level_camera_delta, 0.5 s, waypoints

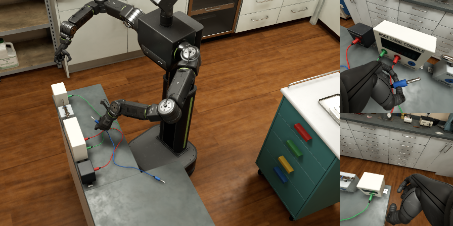R -495 1468 1654, 37 85 -37, -93 34 -14, 18, tips 14 18 90, 14 61 91, 6 37 62, -8 34 55, -18 33 50. L -274 1585 1319, -42 72 55, 34 -43 83, 4, tips 16 -26 91, 18 -47 92, 5 -38 52, -9 -36 46, -19 -35 42. Base. Camera 1670, 5 74 67, 100 -7 0

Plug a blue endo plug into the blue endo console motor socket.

R500500500500500500501t500500500i499500500m500500499r500500500l500500500 L485538511541446485496t501486493i500512493m500500499r500500500l501500500 B500500500
